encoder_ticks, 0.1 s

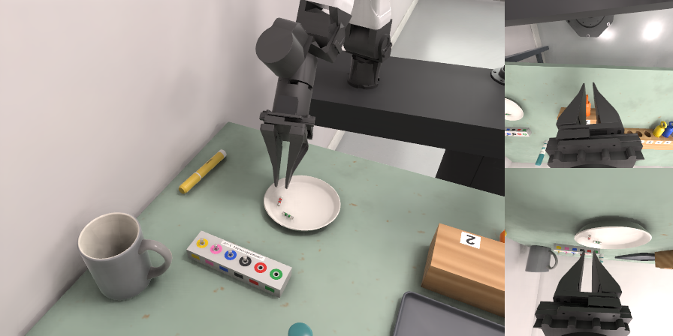R joints -20 3 150 -20 71 -16, 403 -377 44, 77 7 -63, -9 100 0, 14. L joints 51 31 80 68 90 52, 272 -19 110, 0 -1 -100, -1 100 -1, 14. Camera 862 -247 489, -70 -28 -66, -35 94 -3
1820,2077,3750,1820,2853,1864,14,2629,2400,2959,2826,3070,2637,14

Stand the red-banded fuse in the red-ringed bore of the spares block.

1820,2078,3754,1814,2856,1865,14,2629,2400,2959,2826,3070,2637,14
